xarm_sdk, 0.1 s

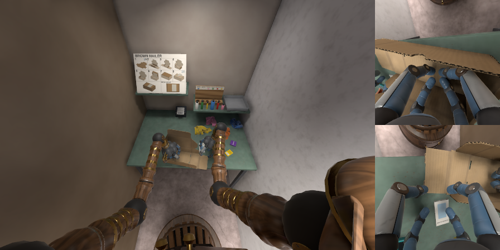R 627 -240 46, -7 31 -95, 86 50 10, 72, tips 0 -46 179, 46 0 179, 0 46 179, -45 0 178. L 644 6 25, 2 -36 -93, -48 82 -33, 18, tips 0 17 177, 21 0 179, 0 -21 179, -20 1 179. Base. Head -8 47. Camera 112 -13 973, 67 -10 -74, -14 -99 0
right.set_servo_cartesian([627.2, -239.6, 45.6, 173.9, -17.4, 121.9])
right.set_gripper_position(315)
right.move_thumb(0.0, -45.7, 179.2)
right.move_index(45.8, -0.1, 178.8)
right.move_middle(-0.1, 46.2, 179.2)
right.move_ring(-45.3, -0.2, 178.5)
left.set_servo_cartesian([644.5, 5.8, 24.6, -160.6, -8.8, -152.9])
left.set_gripper_position(80)
left.move_thumb(0.0, 17.2, 176.9)
left.move_index(20.6, -0.2, 178.9)
left.move_middle(-0.3, -20.9, 179.3)
left.move_ring(-20.0, 1.1, 178.6)
base.move(0.0, 0.0, 0.0)
head.move(-8.3, 47.5)

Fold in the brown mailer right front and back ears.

right.set_servo_cartesian([640.1, -232.0, 45.9, 173.9, -17.5, 123.3])
right.set_gripper_position(313)
right.move_index(46.0, -0.1, 178.4)
right.move_middle(-0.1, 46.1, 179.2)
right.move_ring(-45.8, 0.2, 178.7)
left.set_servo_cartesian([646.6, 15.8, 13.7, -161.0, -9.3, -151.0])
left.set_gripper_position(198)
left.move_thumb(0.0, 43.7, 186.5)
left.move_index(21.1, -0.2, 178.6)
left.move_middle(-0.3, -20.7, 179.5)
left.move_ring(-27.8, 2.1, 181.6)
base.move(-5.3, 10.3, -1.5)
